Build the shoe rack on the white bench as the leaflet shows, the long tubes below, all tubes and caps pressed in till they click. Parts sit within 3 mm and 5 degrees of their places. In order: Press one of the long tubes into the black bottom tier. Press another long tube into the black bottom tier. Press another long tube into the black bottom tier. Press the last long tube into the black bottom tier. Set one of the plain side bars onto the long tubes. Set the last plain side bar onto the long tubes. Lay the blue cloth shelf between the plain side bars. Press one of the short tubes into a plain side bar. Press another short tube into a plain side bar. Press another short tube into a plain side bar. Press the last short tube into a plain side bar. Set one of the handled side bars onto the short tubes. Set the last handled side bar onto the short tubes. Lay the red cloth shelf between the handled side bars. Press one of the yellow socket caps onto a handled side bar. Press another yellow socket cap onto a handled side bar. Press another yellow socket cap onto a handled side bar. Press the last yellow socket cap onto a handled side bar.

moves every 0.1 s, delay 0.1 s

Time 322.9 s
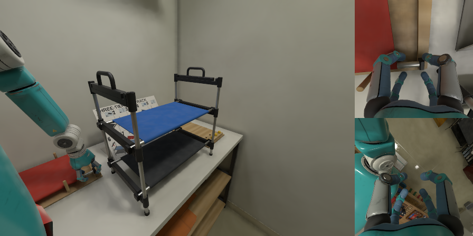C523 R532435148514598487432500427040t500473623i527500623m500527623r473500623e590409165 L403617367498598521496479598049t500531623i531500623m500469623r468500623e398496332 E543523

hold
L499499500
hold
Li501500500
hold
Lt500495500i495500500m500505500r505500500
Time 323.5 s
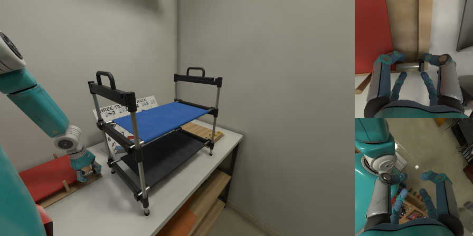C523 R532435148514598487432500427040t500473623i527500623m500527623r473500623e590409165 L403618367498598521496479598049t500531623i532500623m500469623r468500623e399497332 E543523

hold
Lt500495500i495500500m500505500r505500500
Lt500495500i495500500m500505500r505500500
Lt500495500i495500500m500505500r505500500
Lt500499500i495500500m500505500r505500500
Lt500501500i495500500m500505500r505500500
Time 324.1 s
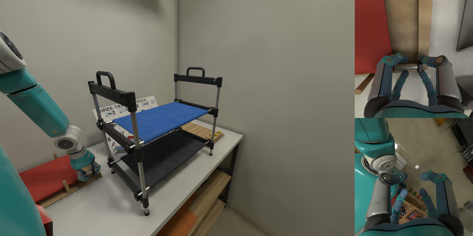C523 R532435148514598487432500427040t500473623i527500623m500527623r473500623e590409165 L403617367498598521496479598035t500524623i524500623m500476623r475500623e399497332 E543523

Li495500500m500505500r500500499
Li495500500m500505500
Li495500500m500505500r499500500
Li495500500m500505500
Li494500500m500505500
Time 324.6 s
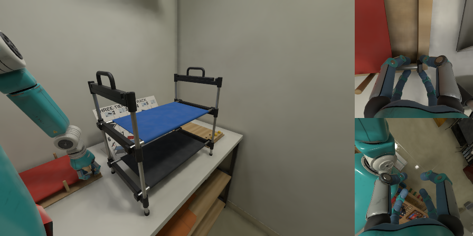C523 R532435148514598487432500427040t500473623i527500623m500527623r473500623e590409165 L403617367498598521496479598029t500525624i518500623m500482623r476500623e399497332 E543523

Lt500492497i490500495m500510495r510500496
Lt500475487i468500476m500531477r533500480
Lt500464473i457500452m500543453r545500459
Lt500463469i456500444m500544445r546500451
Li457500447m500543446
Lt500466472i458500449
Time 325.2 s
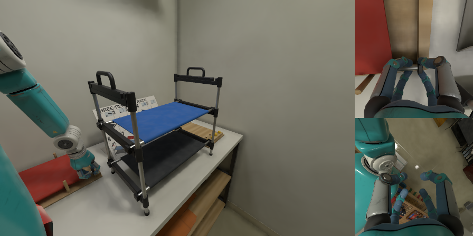C523 R532435148514598487432500427040t500473623i527500623m500527623r473500623e590409165 L404618367498598521496479598019t500519621i512500621m500487622r479500622e399497332 E543523

hold
hold
hold
L500495500
L500492500499500502500
L499488500498500502500
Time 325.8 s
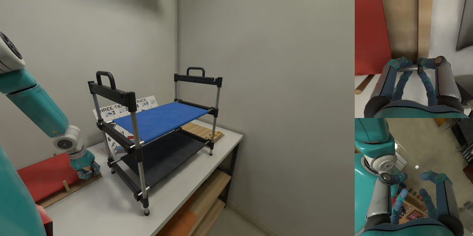C523 R532435148514598487432500427040t500473623i527500623m500527623r473500623e590409165 L404617367499598521496479598019t500519621i512500621m500487622r479500622e398496332 E543523

L500484500
L500479500499500502500i458499450m500543448r546499451
L500477500
L500476500t500467473i458499450m500543446r546499451
L500477500
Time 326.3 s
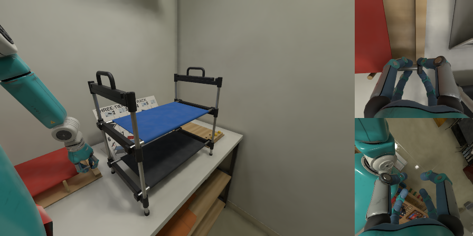C523 R532435148514598487432500427040t500473623i527500623m500527623r473500623e590409165 L403608367498598519496481598019t500519621i512500621m500486622r479500622e396488332 E543523

L500481500
L500486500
L500491500
L500495499i458499451r546499451
L500498499499500502500i458499451m500543447r546499451
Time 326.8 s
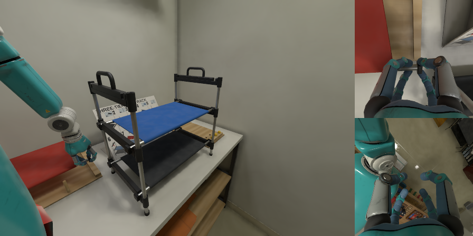C523 R532435148514598487432500427040t500473623i527500623m500527623r473500623e590409165 L404600367498598519496481598019t500519621i512500621m500486622r479500622e394481331 E543523

Li458499451m500543446r546499451
Li458499451r546498451
L499498500i458498451r546498450
Li458498451r546498451
L499497500i458498451r546498450
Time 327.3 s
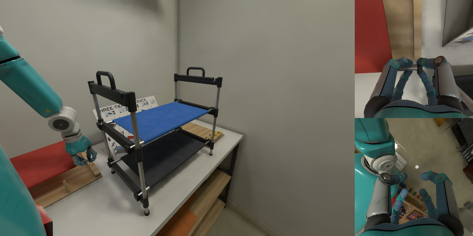C523 R532435148514598487432500427040t500473623i527500623m500527623r473500623e590409165 L404600367497598519496481598019t500519621i512500621m500486622r479500622e394481331 E543523

L500493500i458498451r546498450
L500486500t500467474i458498451r546498450
L500477500i458498451r546498450
L500469500i458498451m500543445r546498450
L500461500i458498451r546498450
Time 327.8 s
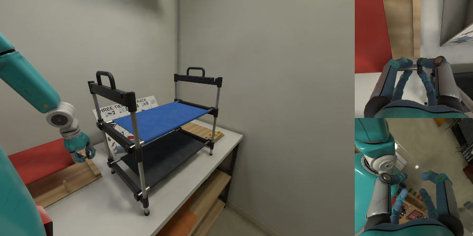C523 R532435148514598487432500427040t500473623i527500623m500527623r473500623e590409165 L403594367497598519496481598019t500519621i512500621m500486622r479500622e393476329 E543523

L500456500i458498452m500543446r546498450
L500454501499500501500i458498452m500543445r546498450
L499454501i458498452r546498450
L499454501498500501500i458498451r546498449
L498454501i458498452r546498449
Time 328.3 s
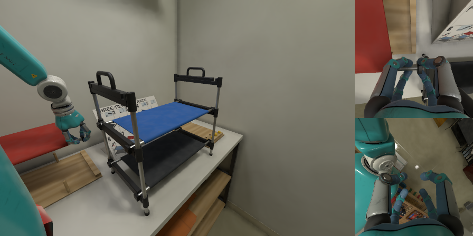C523 R532435148514598487432500427040t500473623i527500623m500527623r473500623e590409165 L403572368497598519496481598019t500519621i512500621m500486622r479500622e388459321 E543523

L499454501i458498452m500543444r546498449
L499454501i458498452r546498449e493479477
L498454502t500468475i458498452r546498449
L498454502i458498452r546498449
L497454503499500502500i458498452r546498449
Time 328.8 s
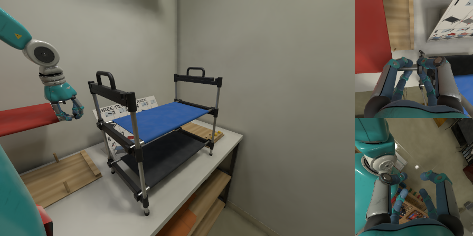C523 R532435148514598487432500427040t500473623i527500623m500527623r473500623e590409165 L403547368498598517496483598019t500519621i512500621m500486622r479500622e385445309 E543523

L498454502498500502500i458498452m500543443r546498449
L498453503i458497452m500543444r546498449
L498454503i458497453r546498449
L497454503i458497453r546498449e496495486
L497455503499499501500i458497453r546498449
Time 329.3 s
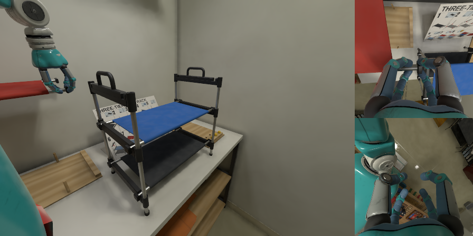C523 R532435148514598487432500427040t500473623i527500623m500527623r473500623e590409165 L402522369497599516496484599019t500519621i512500621m500486622r479500622e383438299 E543523

L497462503i458497453m500543443r546498449
L498471502499500501500i458497453r546498448
L499483501i458497453r546498448
Lt500468476i458497453r546498448
Li458497453r546497448
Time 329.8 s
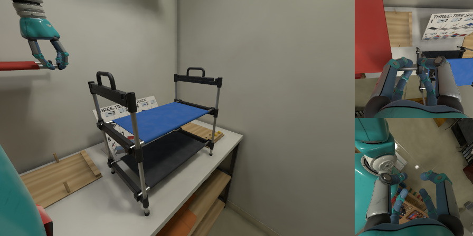C523 R532435148514598487432500427040t500473623i527500623m500527623r473500623e590409165 L401505371498599515496485599019t500519621i512500621m500487622r479500622e382437294 E543523

L500499500i458497453r546497448
Li458497454r546497448
Li458497454r546497448 B508500500
Li458497454m500543442r546497448 B522500500
Li458497454m500543443r546497448 B536500499
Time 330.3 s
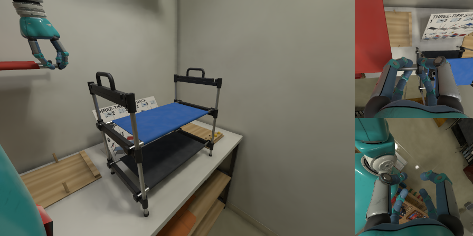C523 R531435148515598487432501427040t500473623i527500623m500527623r473500623e591409165 L401505371498599516496484599019t500519621i512500621m500487622r479500622e383437295 E543523

Li458497454r546497448 B547500499
Li458497454r546497448 B553500498
Li458497454m500543442r546497447 B553500498
Lt500469477i458497454r546497448 B549500497
Li458497454r546497448 B540500497
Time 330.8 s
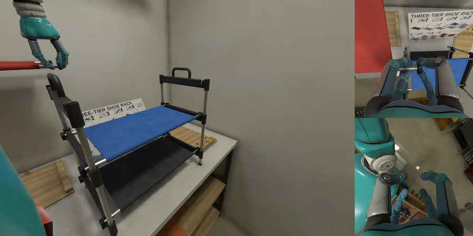C523 R532435148514598486432500427040t500473623i527500623m500527623r473500623e590409165 L401505371498599515496485599019t500519621i512500621m500487622r479500622e382437294 E543523

Li458496455r546497448 B528500498
Li458496455r546497448 B513499499
Li458496454m500543441r546497447
Li458496454r546497447
Li458496454r546497447
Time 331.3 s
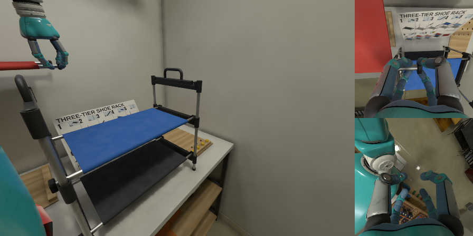C523 R532435148514598487432500427040t500473623i527500623m500527623r473500623e590409165 L401505371498599515496485599019t500519621i512500621m500487622r479500622e382437294 E543523

Li458496454r546497447
Li458496454r546497447
Li458496455r545497447
Li458496455r545497447
Lt500469478i458496455r545497447
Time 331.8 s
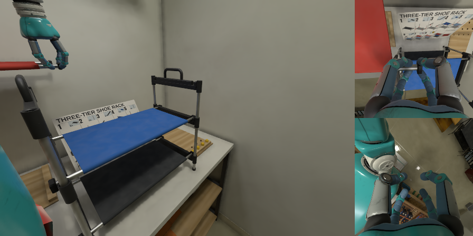C523 R532435148514598487432500427040t500473623i527500623m500527623r473500623e590409165 L401505371498599515496485599019t500519621i513500621m500487622r479500621e382437295 E543523

Li458496455m500543440r545497447
Li458496455r545497447 B500500500
Li458496455r545497447e496506500
Li458496455r545497447e493511500
Li458496455m500543439r545497447e492513500
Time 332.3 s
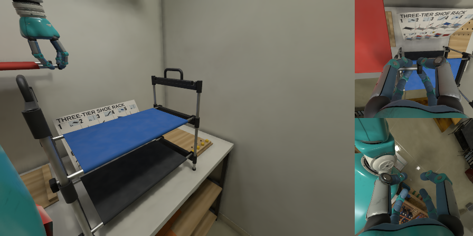C523 R532435148514598487432500427040t500473623i527500623m500527623r473500623e590409165 L401505371498599516496484599019t500519621i513500621m500487622r479500621e381439294 E543523

Li458496455r545497446e492514501
Li458496455r545497447e493514501
Li458496455r545497446e494513501
Lt500470478i458496455r545497446e494513501
Li458496455r545497446e496509501
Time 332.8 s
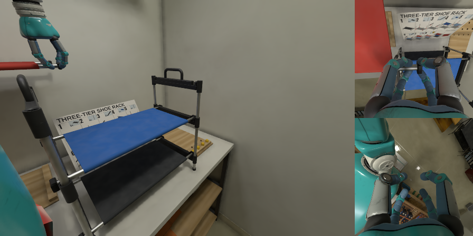C523 R532435148514598487432500427040t500473623i527500623m500527623r473500623e590409165 L401505371498599515496484599019t500519621i513500621m500487622r479500621e377446294 E543523

Li458495455r545497446e497507501
Li458495455r545497446
Li458495456r545497447
Li458495456r545497447
Li458495455r545497446
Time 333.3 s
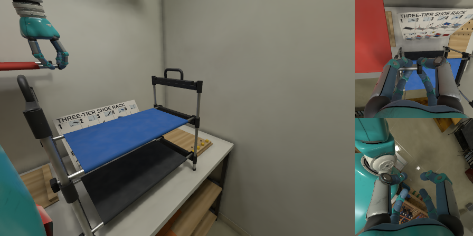C523 R532435148514598487432500427040t500473623i527500623m500527623r473500623e590409165 L401505371498599515496485599019t500519621i513500621m500487622r479500621e376448295 E543523

L503497501t500470479i458495456m500543438r545497446
L508496503i458495456r545497446
L516495506i458495456r545497446
L525493508i458495456r545497446
L534491510499500501500i458495456r545497446
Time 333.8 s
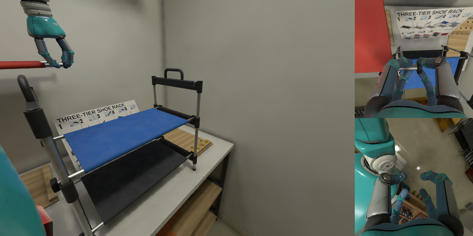C523 R532435148514598487432500427040t500473623i527500623m500527623r473500623e590409165 L406504373498599515496485599019t500519621i513500621m500487622r479500621e378448297 E543523

L541490512i458495456r545496446
L545490512499500501500i458495456r545496446
L547491510i458495456r545496446
L547492508499500501500i458495456r545496446
L547493506i458495456r545496445
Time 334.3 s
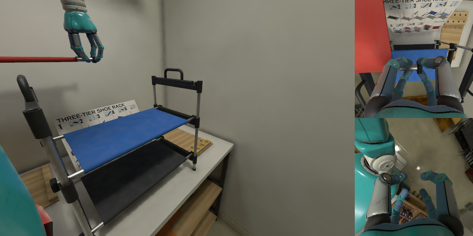C523 R532435148514598487432500427040t500473623i527500623m500527623r473500623e590409165 L432499379498599514496486599019t500519621i513500621m500487622r479500621e387450315 E543523

L548493505499500501500i458495456r545496445
L549494504i458495456r545496445
L547495504499500501500i458495456r545496445
L547496503i458495456r545496445
L547496503499500501500i458495456r545496445e533503524
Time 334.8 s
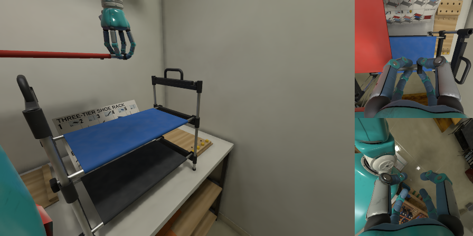C523 R532435148514598487432500427040t500473623i527500623m500527623r473500623e590409165 L455497381498599513496487599019t500519621i513500621m500487621r479500621e398454329 E543523

L548496503i458494456r545496445
L548497503499500501500i458494456r545496446
L548499503i458494456r545496446
L547499503499500501500i458494456m499543441r545496446
L548500502i458494455m499543440r545496445
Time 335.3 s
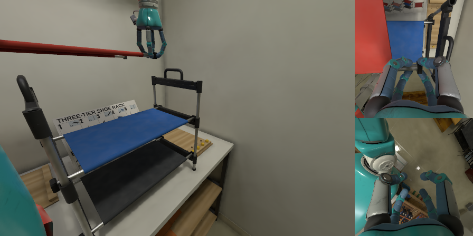C523 R532435148514598487432500427040t500473623i527500623m500527623r473500623e590409165 L482496383498599512496488599018t500519621i513500622m500487621r479500621e418456341 E543523

L547502502499500501500t500471480i458494456m499543441r545496446
L547504502i458494455m500543440r545496446
L546508502499500501500i458494455r545496445
L545513502i458494455r545496446
L537516501i458494455r545496446
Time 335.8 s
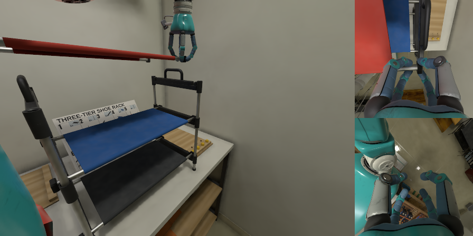C523 R532435148514598487432500427040t500473623i527500623m500527623r473500623e590409165 L511501385498599510496490599018t500519621i513500622m500487621r479500621e448460347 E543523

L525519500i458494455r545496445
L512519500i458494455r545496446
L504515499499500500500i458494456r545496446
L500509499i458494455r545496446
L499503499i458494455r545496446
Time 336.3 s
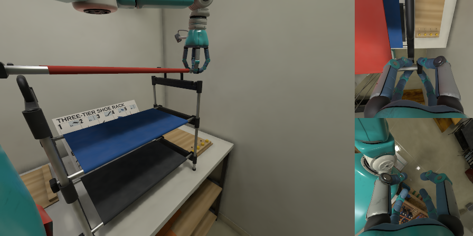C523 R532435148514598487432500427040t500473623i527500623m500527623r473500623e590409165 L518510385499600510496490599018t500519621i513500622m500487621r479500621e455464347 E543523

Li458494455r545496446
Li458494455r545496446
Li458494455r545496446
Li458494455r545496446
Li458494455r545496446
L500500498502500502500i458494455r545496446
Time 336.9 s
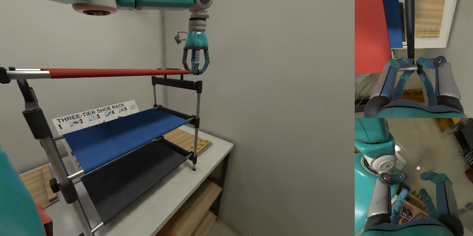C523 R532435148514598487432500427040t500473623i527500623m500527623r473500623e590409165 L518511385499600510496490599018t500519621i513500622m500487621r479500621e454465347 E543523

L500502497505501502500i458494455r545496446
L500504497507502501500i458494455r545496446
L500505498506501500500i458494455r545496446
L499505498504500500500i458494455m499543442r545496446
L499505498i458494455m499543441r545496446
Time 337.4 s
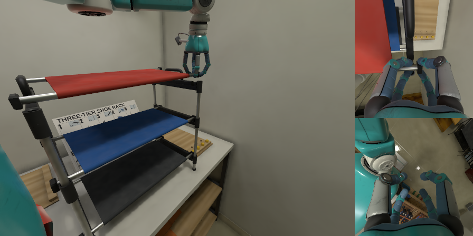C523 R532435148514598487432500427040t500473623i527500623m500527623r473500623e590409165 L518514385500598520497480598019t500519621i513500622m500487621r479500621e451465347 E543523

L500503499501501500500i458494455r545496446
L500502499i458494455r545496446
Li458494455m499543443r545497446
L499499499i458494455r545497446
Li458494455r545497446
Li458494455r545497446
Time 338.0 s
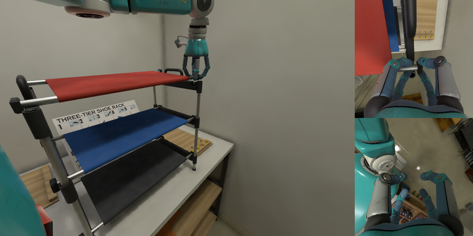C523 R532435148514598487432500427040t500473623i527500623m500527623r473500623e590409165 L518515385501598521497479598019t500520621i513500622m500487621r479500621e450466348 E543523

Li458494455r545497446
Li458494455r545497446
Li458494455r545497446
L499496499i458494455r545497446
L499492499i458494455r545497446
L499488500i458494455m499543443r545497446
L499485500500499500500i458494455r545497446
L499487500498498500500i458494455r545497446
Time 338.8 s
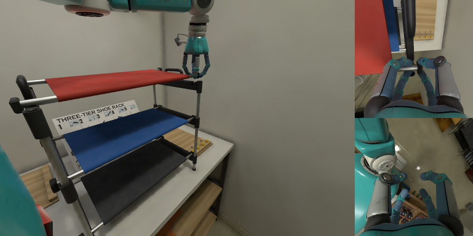C523 R532435148514598487432500427040t500473623i527500623m500527623r473500623e590409165 L518512385501598521497479598019t500519621i513500622m500487621r479500621e450464347 E543523

L498493500497498500500i458494455m499543442r545497446
L498498501497498500500i458494454r545497445
Li458494454r545497445
Li458494454r545497446
L499498498499500502500i458494455r545497446
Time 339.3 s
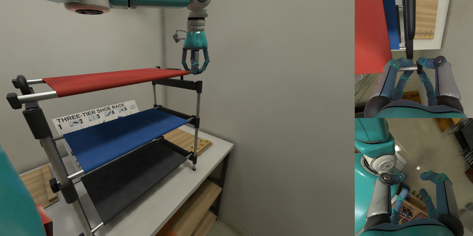C523 R532435148514598487432500427040t500473623i527500623m500527623r473500623e590409165 L518510385503598518494482598019t500519621i513500622m500487621r479500621e450464347 E543523

Li458494454r545497445
Li458494454r545497446
Li458494454r545497445
L500500499499500501500i458494454r545497445
L500502498i458494454r545497445
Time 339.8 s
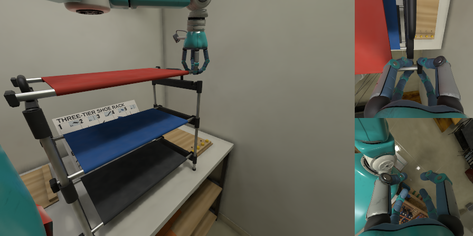C523 R532435148514598487432500427040t500473623i527500623m500527623r473500623e590409165 L518510385502598518494482598019t500519621i513500622m500487621r479500621e450464347 E543523

L500505498499499500500i458494454r545497445
L499506498499499499500i458494454r545497446
L499506498i458494454r545497446
L499504499500501500500i458494454m499543443r545497446
L500503499i458494454r545497446
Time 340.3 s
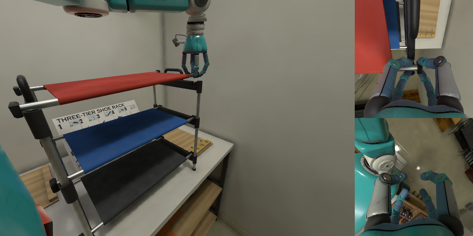C523 R532435148514598487432500427040t500473623i527500623m500527623r473500623e590409165 L518514385504598517493484598019t500519621i513500622m500487621r479500621e449466348 E543523

L500502499500500500500i458494454m499543443r545497446
Li458494454m499543443r545497446
L499499499i458494454r545497446
L499498499500500501500i458494454r545497446
Li458494454m499543443r545497446
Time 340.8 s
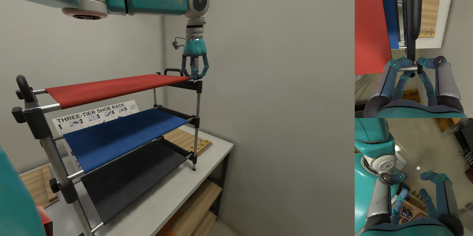C523 R532435148514598487432500427040t500473623i527500623m500527623r473500623e590409165 L518515385506598517493483598018t500519621i513500622m500487621r479500621e448467348 E543523

Li458494454m499543443r545497446
Li458494454m499543443r545497446
Li458494454m499543443r545497446
Li479495484m499529476
Li510500499m500500496
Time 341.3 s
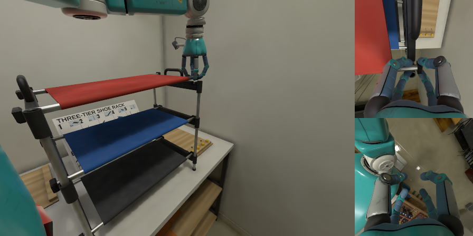C523 R532435148514598487432500427040t500473623i527500623m500527623r473500623e590409165 L518515385506598518493483598019t500519621i513500622m500487621r479500621e448467348 E543523

Li511500499m500489499
Li511500498m500489498
Li512500498m500489498
Li511500501m500486500
Li506500502m500490501
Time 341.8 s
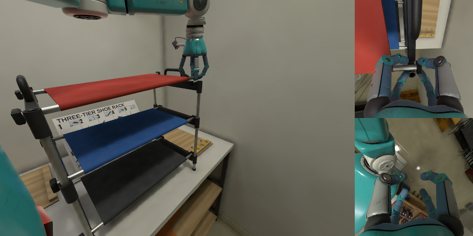C523 R532435148514598487432500427040t500473623i527500623m500527623r473500623e590409165 L518515385505598517493483598030t500519621i526500619m500475619r480500621e448467348 E543523

hold
hold
L500499499501500499500
hold
L499498500500500500500
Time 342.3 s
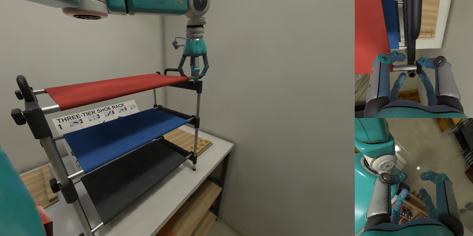C523 R532435148514598487432500427040t500473623i527500623m500527623r473500623e590409165 L518515385505598518493483598039t500519621i531500621m500467620r480500621e448467348 E543523

hold
hold
L501501500
L501503501500500501500
L501505501499500502500
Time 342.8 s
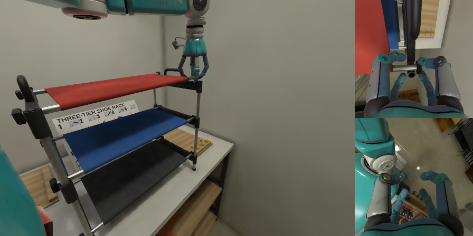C523 R532435148514598487432500427040t500473623i527500623m500527623r473500623e590409165 L518516385505598518493483598039t500519621i531500621m500467620r480500621e449467348 E543523

L500506501
L500507500499500501500
L499506499499500502500
L499505499498500502500
L499505500
